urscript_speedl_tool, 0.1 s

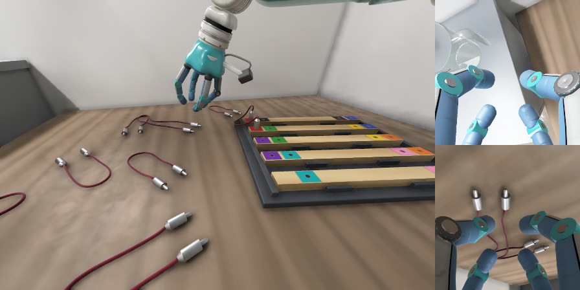R -57 107 377, -37 92 15, -88 -29 -38, 34, tips 0 -24 123, 23 0 123, 0 23 123, -23 0 123. L -479 -232 271, -26 82 50, 83 -8 56, 35, tips 0 24 123, 24 0 123, 0 -24 123, -24 0 123. Base. Head -3 32. Camera 198, 0 52 85, 100 0 0

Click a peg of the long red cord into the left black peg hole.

speedl(in_tool([0.006, -0.020, 0.078, 0.05, -0.04, -0.06]), a=5) # right
rq_move(186) # right
set_thumb([0.000, 0.000, 0.000]) # right
set_index([0.000, 0.000, 0.000]) # right
set_middle([0.000, 0.000, 0.000]) # right
set_ring([0.000, 0.000, 0.000]) # right
speedl(in_tool([0.000, 0.000, 0.000, 0.00, 0.00, 0.00]), a=5) # left
rq_move(184) # left
set_thumb([0.000, 0.000, 0.000]) # left
set_index([0.000, 0.000, 0.000]) # left
set_middle([0.000, 0.000, 0.000]) # left
set_ring([0.000, 0.000, 0.000]) # left
set_base([0.000, 0.000, 0.00])
set_head([0.00, 0.00])
